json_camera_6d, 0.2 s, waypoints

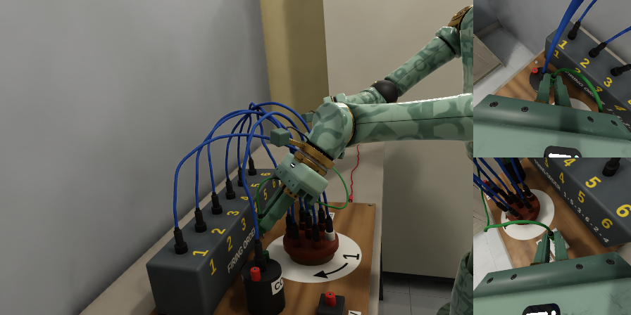R 190 53 934, -39 89 -25, -70 -11 70, 10. L 53 112 644, -59 80 11, -17 -25 95, 10. Base. Camera 1266, -14 -95 -29
{"right": {"position": [0.190, 0.053, 0.934], "rotation": [-0.593, -0.450, -0.668, -0.705, -0.112, 0.701], "gripper": 0.010}, "left": {"position": [0.053, 0.112, 0.644], "rotation": [-0.791, -0.541, -0.286, -0.170, -0.255, 0.952], "gripper": 0.010}, "base": [0.000, 0.000, 0.000]}

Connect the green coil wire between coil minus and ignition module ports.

{"right": {"position": [0.189, 0.056, 0.930], "rotation": [-0.590, -0.460, -0.664, -0.704, -0.109, 0.702], "gripper": 0.000}, "left": {"position": [0.052, 0.114, 0.647], "rotation": [-0.788, -0.542, -0.292, -0.175, -0.257, 0.950], "gripper": 0.000}, "base": [0.000, 0.000, 0.000]}
